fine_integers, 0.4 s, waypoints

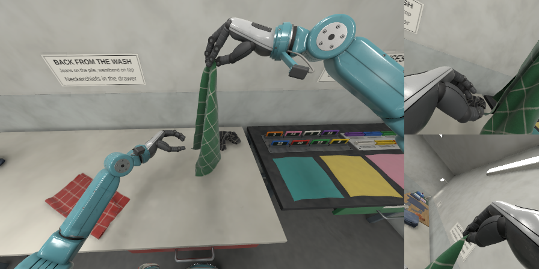R 490 -22 1402, 26 70 -67, 23 63 75, 0, tips 10 44 123, 21 46 124, 5 54 127. L 502 80 1106, 16 -92 -37, -98 -12 -13, 33, tips 15 -24 124, 21 -71 125, 4 -72 125. Base. Head 0 42. Camera 115 0 1501, 74 0 -67, 0 -100 0
48957,-2242,140190,4771,27001,12090,0,961,4439,12338,2076,4627,12423,506,5424,12744,50199,7970,110583,15517,-15060,11855,3270,1512,-2396,12412,2109,-7122,12515,412,-7212,12518,0,0,0,-1,7356

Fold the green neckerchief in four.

48975,-2247,140211,4772,27000,12097,0,1864,7342,10865,1873,2825,11463,507,3933,11964,50204,5686,110530,15538,-15031,11995,3641,1516,-2094,12419,2107,-7216,12532,411,-7262,12537,-1,5,-1,-1,7384
